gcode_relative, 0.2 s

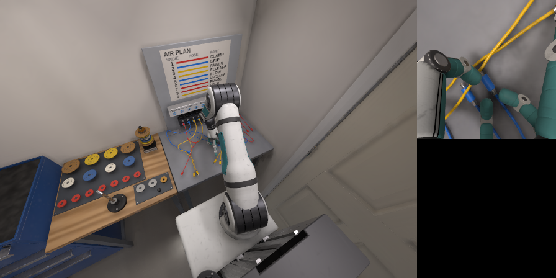R 532 -198 25, -33 -23 -92, 74 53 -40, 33, tips 0 -24 132, 111 -36 131, 14 20 133, -14 20 132, -110 -35 132. Base. Camera 12 151 820, 57 -29 -77, -45 -89 0

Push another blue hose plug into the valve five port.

G91 G1 X-2.3 Y-0.5 Z-9.8 A-0.1 B-0.2 C0.0 S33.1
